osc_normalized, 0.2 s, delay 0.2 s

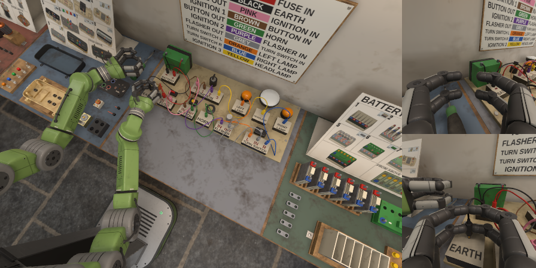R 658 74 81, 95 27 -14, 28 -96 0, 0, tips 19 -7 130, 18 5 132, -18 11 130, -18 -12 131. L 737 167 109, 88 -46 -10, -46 -89 0, 22, tips 18 19 130, 18 -19 131, -18 -19 131, -18 19 131. Base. Camera 329 -350 790, 29 16 -94, 46 -89 -1

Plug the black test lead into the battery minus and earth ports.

[-0.024, -0.010, -0.035, 0.000, 0.000, 0.000, 1.00, 0.000, 0.000, 0.000, 0.000, 0.000, 0.000, 0.000, 0.000, 0.000, 0.000, 0.000, 0.000, 0.000, 0.000, 0.000, 0.000, 0.000, 0.000, 0.65, 0.000, 0.000, 0.000, 0.000, 0.000, 0.000, 0.000, 0.000, 0.000, 0.000, 0.000, 0.000, 0.000, 0.000, 0.000]
